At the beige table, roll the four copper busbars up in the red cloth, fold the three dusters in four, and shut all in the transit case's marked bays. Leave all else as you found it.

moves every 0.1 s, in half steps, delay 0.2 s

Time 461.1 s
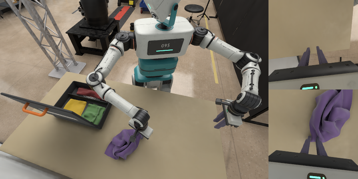C552 R501693306499600500421499561024e444616352 L615676317500600500526500596030e653612382

hold
R500504500500500500494
hold
R501506498
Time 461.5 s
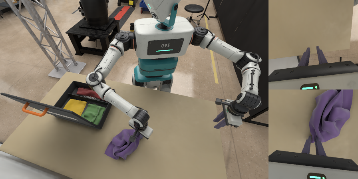C552 R501693306500600500421500561019e443616352 L615676317500600500526500596030e653612382

hold
R500506500500500500496
hold
hold
hold
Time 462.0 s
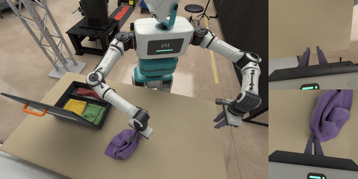C552 R501693306500600500421500561009e443616352 L615676317500600500526500596030e653612382

R500504500500500500495
R500506500
hold
hold
hold
hold
hold
hold
hold
hold
hold
R500504500
hold
R500506500
hold
hold
hold
hold
hold
hold
hold
hold
hold
hold
hold
hold
hold
hold
hold
R500504500
hold
R500506500
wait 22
R500498500 L500500500
R503490499 L500498500501498503500
R503476499 L499494502499496504500
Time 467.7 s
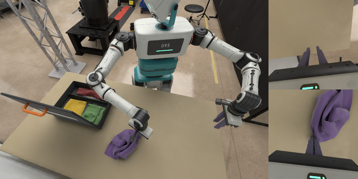C552 R501693306500600500421500561003e443616352 L615676317500600500526500596030e653612382

R503462502 L501492503498496506500
R503450502498496499500 L501488506499496509500
R506440502 L498486506501494510503
R508436503500494500500 L497486508500492512500
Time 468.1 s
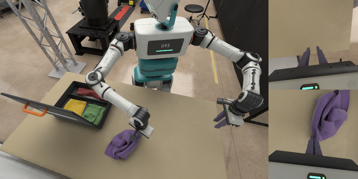C552 R501690306500600500421500561003e443614352 L615675318498600499525501597030e654612383

R509434504502490501500 L497486508499492516500
R513434506502486501500 L497486508500492519500
R516434508500480500500 L496484507497492522500
R518432509500474500500 L495482508498492525500
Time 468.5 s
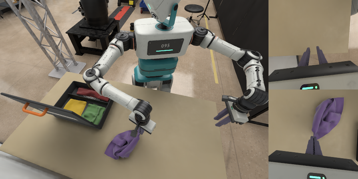C552 R503675306500600500418500557003e443608351 L614672319488599498519504598033e657612387

R520432510502468501500 L493480510500492526500
R518436509502466501500 L493482510501492527500
R518438509500464500500 L493484510500492526503
R520440510500464500500 L493484510501494524500
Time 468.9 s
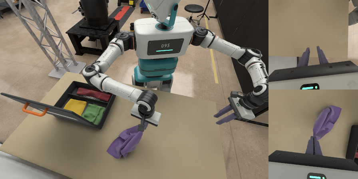C552 R507659308500600500408500540003e445601350 L613668321470595496512507599033e661612393

R520444510500466500500 L493484510499494523500
R518448509501468498500e513462499 L495488508501494520500
R513452509502470501500e511456502 L496490507501496517500
R513456509500472500500e514464500 L493490507502498516500
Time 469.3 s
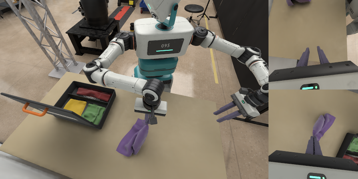C552 R511646310500600500401500514003e449595349 L612664323453588494505509599036e664614399

R513458509500470500500e512462503 L496490507500498514500
R513458509500470500500e510456507 L496492507500496514500
R513460509500472500500e513460506 L496492507500496514503
R513462509501472498500e515470503 L494490506501498513500
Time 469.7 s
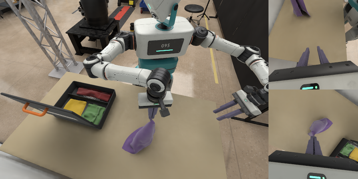C552 R514636312500600500400500490003e451586349 L611662325443582494501509600036e665614402

R513464509501470498500e514470504 L494492506501498513500
R512464508500470500500e512466508 L494492506500498512500
R513464509500470500500e516470505 L496494507501498510500
R513464509500472500500e514472507 L496494507502498511500
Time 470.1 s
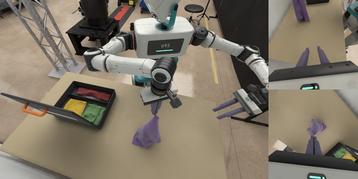C552 R517627314500600500405501468003e454578351 L609660326435575493498508600039e666615405

R512466508500472500500e513470509 L497494505501498513500
R511468509500470500500e512474508 L496492507501498510500
R512468510500470500500e513474509 L494492506501498510500
R511468509500472500500e514470512 L494494506501498510500
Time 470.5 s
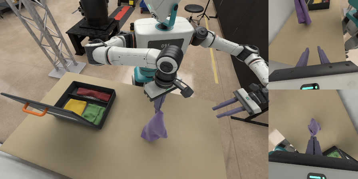C552 R520620316500600500413500450003e457572352 L609659327429570492496507600039e667616407

R511468509500472500500e513468513 L497494505501498510500
R512466510500470500500e515474510 L496494507501498510500
R511466509500470500500e515476510 L494494506501498510500
R511468509500470500500e515472514 L494492506501500510500
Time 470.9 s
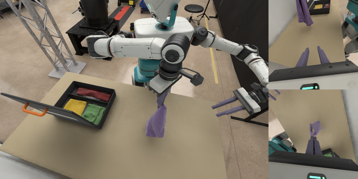C552 R523612318500600500429500430003e460565355 L607657329424564491494506600039e668616409

R511470509500472500500e515472514 L494492506501500510500
R511468509500472500500e514478512 L494492506502498508500
R510468511500470500500e516480513 L496494507502498508503
R510470511500470500500e514482512 L496494507501498510500
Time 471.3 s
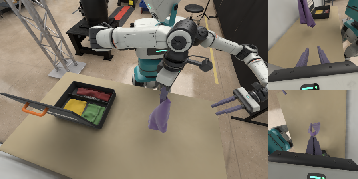C552 R525605320500600500446500416002e463559357 L606655330419558491492505600039e668617411

R511470509500472500500e516480513 L494494506501498510500
R512470510500472500500e517478514 L495494504502500508500
R510470511500470500500e516482513 L494494506502500508504
R510470511500470500500e516482513 L494494506502498508500
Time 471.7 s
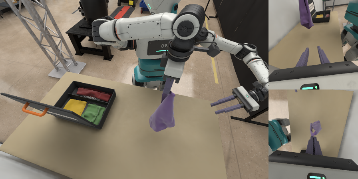C552 R527598323500600500467500406002e467555360 L605654331415552490490503599039e669617413

R508472510500472500500e516480515 L494494506502498508500
R510474511500472500500e516484513 L494494506502500508500
R508474510500472500500e516486513 L496494507500500507500
R506478509500476500500e513484513 L497496505501500506500
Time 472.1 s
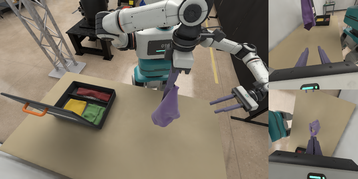C552 R530591325500600500489500401002e471550363 L604652333412547490489501599043e669618414

R505482508500482500500e510488511 L495496504
R504488505500488500500e508490510 L496498502501500503500
R503494502500492500500e506492509
hold
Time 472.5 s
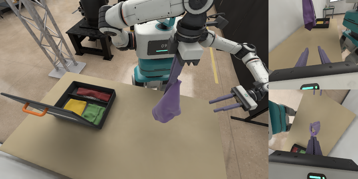C552 R531586327500600500507500400002e473547366 L603651334411544490489500599043e669618415

hold
hold
hold
hold
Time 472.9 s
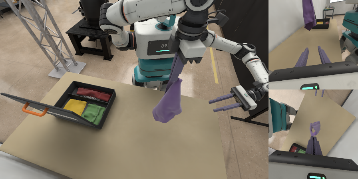C552 R532586328500600500511500401002e474546367 L603651334410543490489500599043e669618415

hold
hold
hold
hold
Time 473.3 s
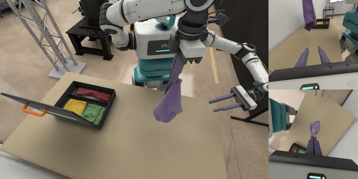C552 R532586328500600500511500401002e474546367 L603651334410543490489500599043e669618415

hold
hold
hold
hold
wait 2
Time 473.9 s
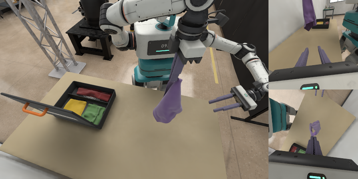C552 R532586327500600500511500401002e474546367 L603651334410543490489500599043e669618415

hold
hold
hold
hold
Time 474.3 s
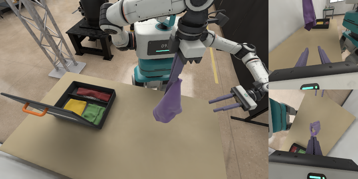C552 R532586327500600500511500401002e474546367 L603651334410543490489500599043e669618415

hold
hold
hold
hold
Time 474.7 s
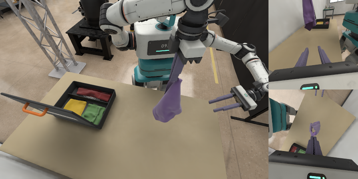C552 R532586327500600500511500401002e474546367 L603651334410543490489500599043e669618415

hold
hold
R500500500500502500500 L498498499500498500500
R501500498500504500500 L495498497
R499502497500508500500 L491496496499498502500
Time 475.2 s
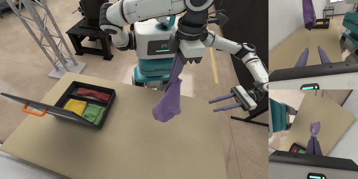C552 R532586327500600500511500401002e474546367 L603651334410543490489500599043e669618415

R501506496500512500500 L487494494499496502500
R502508494500518500500 L484492492501494503500
R503508495500522500500 L478490490501494503500
R503508495500522500500 L476490489499494502500
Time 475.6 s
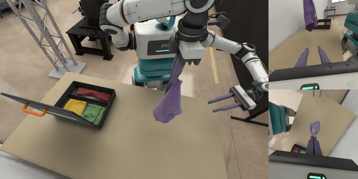C552 R532586327500600500503500400002e474547367 L600650333410542488486500599043e669618416

R502508494500522500500 L476488489499494502500
R502508494500524500500 L476490489499492502500
R503508495500524500500 L476490489499492502500
R503508495500522500500 L478490490501494503500e501492498
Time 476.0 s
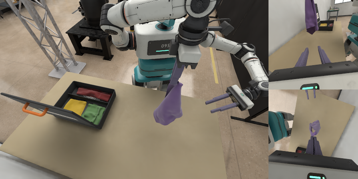C552 R532588325500600500485500401002e475547366 L595648330410540483482500598043e669618416

R502508494498522499500 L477490487501494503497
R502508494498524499500 L477490487499492502500
R502506494500524500500 L476490489499492502500
R503508495500524500500 L478490490499494502500
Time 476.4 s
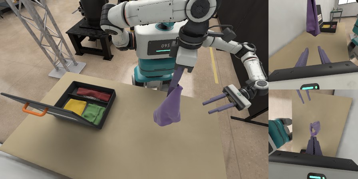C552 R533590324500600500468500405002e475547366 L590646328411539479476499597043e669617415

R503508495500524500500 L476492489498494503500
R502508494500522500500 L476492489499494502500
R502508494500522500500 L478492490501494503500
R502508494500524500500 L478492490501492503500
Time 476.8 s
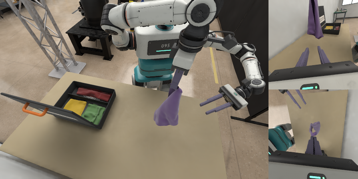C552 R533592323500600500451500413002e476547366 L584644326411538474472500596040e669618415

R503508495500524500500 L476492489499492502500
R503508495500522500500e504496505 L476492489499494502500
R503508495500522500500 L478492490499494502497
R502508494500524500500 L478492490499494502500
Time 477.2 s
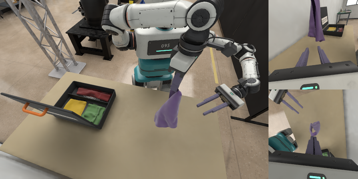C552 R534594322500600500436500423003e477547366 L579642323412536469466500594040e669618413

R502508494500524500500 L478492490500494500500
R502508494498524499500 L478494490500492500500
R502508497498524499500 L478494490499492502500
R502506497500522500500 L478492490499494502500
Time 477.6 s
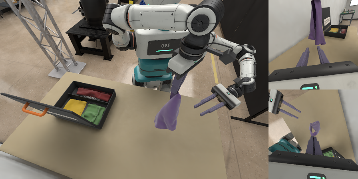C552 R534596320500600500423500436003e478547366 L574640321414536465462500592037e668618411

R502508494500520500500 L479492491499494502500
R502508494500518500500 L483494493499494502500
R502504497500516500500 L487496494
R501502498500510500500 L491498496500498500500
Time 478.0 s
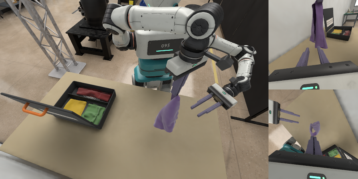C552 R535597319500600500414500449003e478547366 L569639319415534460457500590037e667618409

R501502498500506500500 L494500498
R500502500
hold
hold
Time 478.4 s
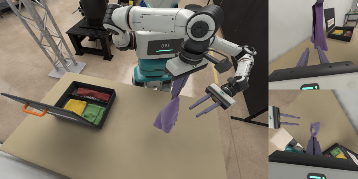C552 R535598319500600500410500456003e479547366 L567638318416534459456500590037e667618408

hold
hold
hold
hold
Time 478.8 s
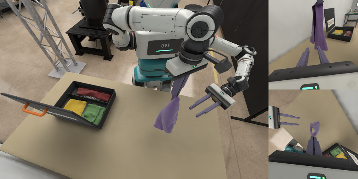C552 R535598319500600500410500456003e479547366 L567638318416534459456500590037e667618408

hold
hold
hold
hold
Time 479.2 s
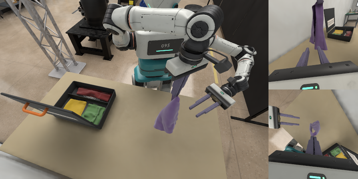C552 R535598319500600500410500456003e479547366 L567638318416534459456500590037e667618408

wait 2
L498500499
L495502497
L492504495
L490504493500498500500
L487506491
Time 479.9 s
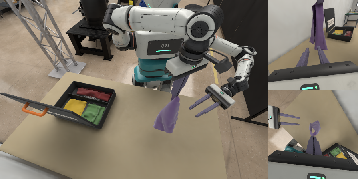C552 R535598319500600500410500456003e478547366 L567639318416534459456500590037e667619408

L484508492
L482510491
L482510488e492498480
L482508488
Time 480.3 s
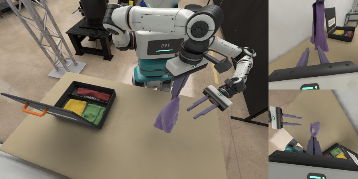C552 R535598319500600500410500456003e479547366 L564640316416534458455500590037e665620405

L480506490
L480508490
L480506490
L480506490
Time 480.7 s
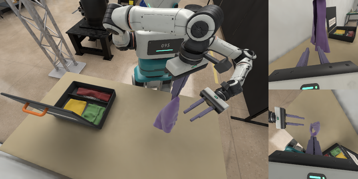C552 R535598319500600500410500456003e478547366 L560642314416534458455500589037e663620401

L480506490
L480506490
L479504491
L480504490
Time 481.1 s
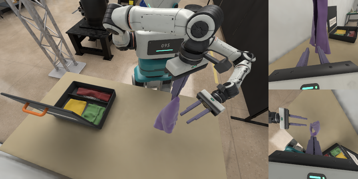C552 R535598319500600500410500456003e478547366 L555643312416534458455500589037e661621397

L480502490
L480502490
L478500490
L480500490
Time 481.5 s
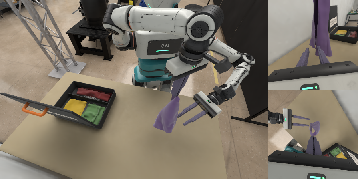C552 R535598319500600500410500456003e478547366 L551644309416534458455500589037e658622393

L482500491
L485502490
L486500493
L491500496
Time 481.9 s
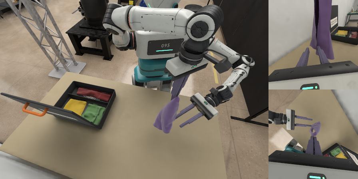C552 R535598319500600500410500456003e478547366 L546644307416534458455500589037e656622389

L495500497
hold
hold
hold
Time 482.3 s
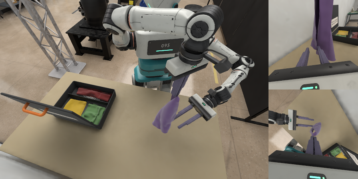C552 R535598319500600500410500456003e478547366 L544644306416534458455500589037e654622387

hold
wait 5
L498500499
L496500499
L489500498
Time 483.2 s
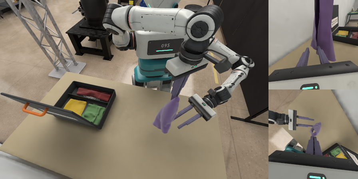C552 R535598319500600500410500456003e478547366 L544644306416534458455500589037e654622387

L486500496
L486500493e493490486
L486500493e493490486
L488500497
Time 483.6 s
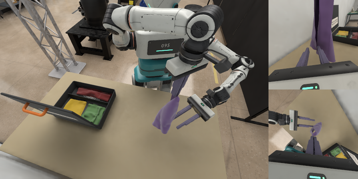C552 R535598319500600500410500456003e478547366 L542644306416534458455500589037e653622386

L494500498
hold
hold
hold
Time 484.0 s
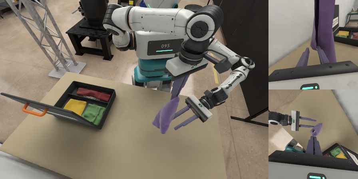C552 R535598319500600500410500456003e479547366 L539644305416534458455500589037e652621384

hold
hold
hold
hold
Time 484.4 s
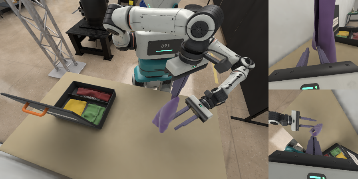C552 R535598319500600500410500456003e479547366 L539644305416534458455500589037e652621384

hold
L496500499498500503500
L491498499496500509500
L485496497493500514500
L481498497492500516500
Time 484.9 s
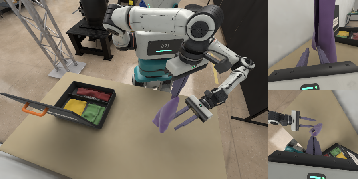C552 R535598319500600500410500456003e479547366 L539644305416533458455500589037e652621384

L483498496495500511500
L491498496498500506500
L497498498498500503500
hold
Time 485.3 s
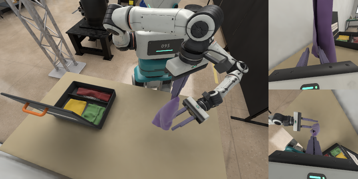C552 R535598319500600500410500456003e479547366 L536644304413523457455499590037e649629385

hold
hold
hold
hold
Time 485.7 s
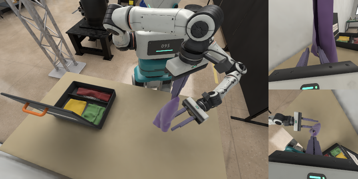C552 R535598319500600500410500456003e479547366 L535644304412521457455500590037e649631385

hold
hold
hold
hold
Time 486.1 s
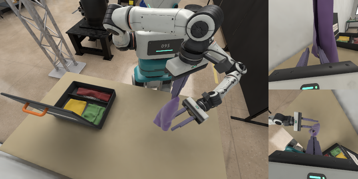C552 R535598319500600500410500456003e479547366 L535644304412521457455500590037e649631385

hold
hold
hold
hold
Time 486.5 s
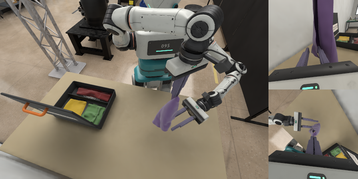C552 R535598319500600500410500456003e479547366 L535644304412521457455500590037e649631385

hold
hold
hold
hold
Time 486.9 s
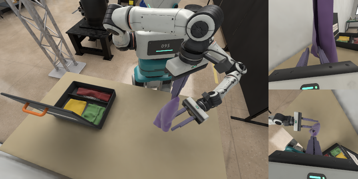C552 R535598319500600500410500456003e479547366 L535644304412521457455500590037e649631385

hold
hold
hold
hold
